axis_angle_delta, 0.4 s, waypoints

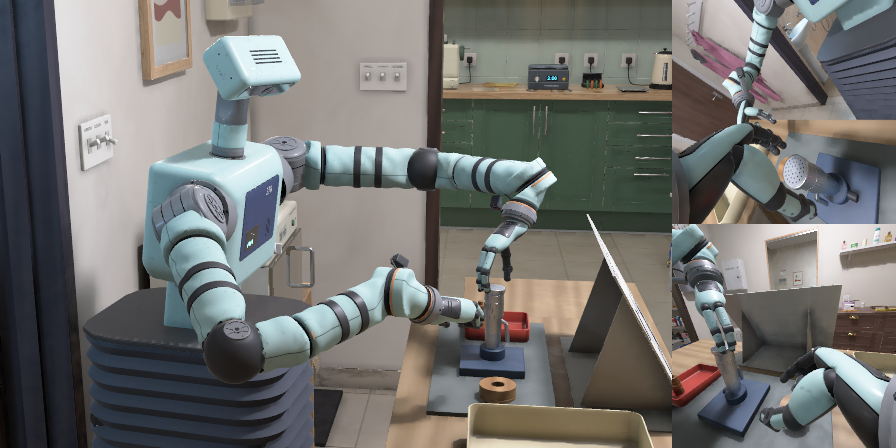R 506 -95 143, -3 77 -64, 100 8 5, 25, tips 13 13 104, 12 65 105, 5 37 62. L 547 55 177, 0 0 -100, 43 90 0, 70, tips 13 2 104, 18 -81 105, 3 -81 105. Camera 726 -1706 729, -26 93 -24, 96 26 -1

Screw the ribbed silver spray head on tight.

right position: 0.0 0.0 0.0; rotation: -0.99 -0.07 -0.09 0.1; gripper: 2.5; thumb: 0.0 0.1 0.0; index: 0.0 0.1 0.0; middle: 0.0 0.0 -0.1
left position: -0.4 5.1 5.0; rotation: -0.72 0.21 0.66 9.9; gripper: 7.1; thumb: 0.0 0.0 0.0; index: 0.0 0.0 0.0; middle: 0.0 0.0 0.0
